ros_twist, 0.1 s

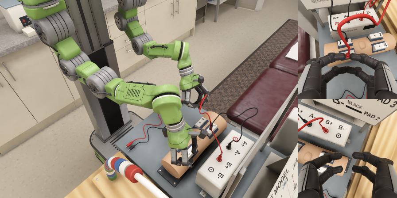R 688 -139 931, 34 5 -94, 37 -92 8, 22, tips 18 -19 131, 18 19 131, -18 19 131, -18 -19 131. L 568 96 913, 56 -15 -82, -26 -97 1, 7, tips 18 11 131, 18 -11 131, -18 -7 131, -18 4 131. Base. Camera 870 -447 1566, -54 47 -70, 71 70 -7

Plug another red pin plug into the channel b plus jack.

right_twist: {linear: {x: -0.148, y: -0.083, z: -0.032}, angular: {x: -0.45, y: -0.37, z: 0.73}}
right_gripper: {position: 0.022}
right_thumb: {thumb_x: 0.000, thumb_y: 0.000, thumb_z: 0.000}
right_index: {index_x: 0.000, index_y: 0.000, index_z: 0.000}
right_middle: {middle_x: 0.000, middle_y: 0.000, middle_z: 0.000}
right_ring: {ring_x: 0.000, ring_y: 0.000, ring_z: 0.000}
left_twist: {linear: {x: 0.034, y: -0.027, z: -0.048}, angular: {x: 0.00, y: 0.00, z: 0.00}}
left_gripper: {position: 0.000}
left_thumb: {thumb_x: 0.000, thumb_y: 0.000, thumb_z: 0.000}
left_index: {index_x: 0.000, index_y: 0.000, index_z: 0.000}
left_middle: {middle_x: 0.000, middle_y: 0.000, middle_z: 0.000}
left_ring: {ring_x: 0.000, ring_y: 0.000, ring_z: 0.000}
cmd_vel: {linear: {x: 0.000, y: 0.000}, angular: {z: 0.00}}
